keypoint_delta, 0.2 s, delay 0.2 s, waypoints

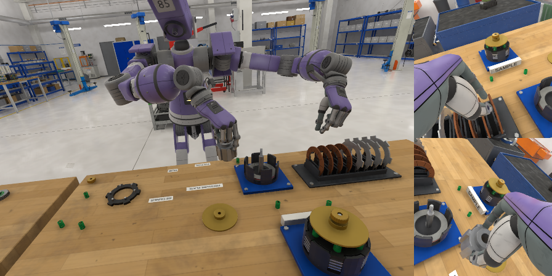R 35 274 546, 7 100 7, 67 0 -75, 29, tips 15 16 124, 14 75 125, 6 45 62, -11 43 55. L 342 274 606, -37 93 -2, -7 0 100, 1, tips 15 -35 125, 16 -59 125, 6 -43 74, -10 -40 66. Base. Camera 440, -4 41 91, 100 9 0

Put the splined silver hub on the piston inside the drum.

R548490522505499486492499518t501522496i503477495m500500500r500500500 L500500501499500502500499494t500502501i500498500m500500500r500500500 B500500500
